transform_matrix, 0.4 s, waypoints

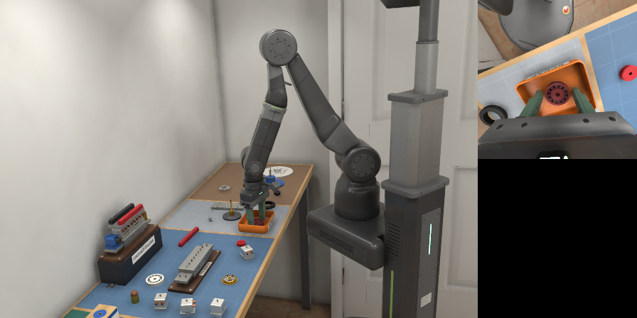R 274 255 18, 0 0 -100, -39 92 0, 60. Camera -888 990 688, 82 -48 -31, -53 -85 -7
matrix: -0.920 -0.391 0.002 0.274 -0.391 0.920 -0.003 0.255 0.000 -0.003 -1.000 0.018; gripper: 0.060

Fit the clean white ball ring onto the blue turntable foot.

matrix: -0.920 -0.391 0.002 0.274 -0.391 0.920 -0.003 0.255 -0.001 -0.004 -1.000 0.027
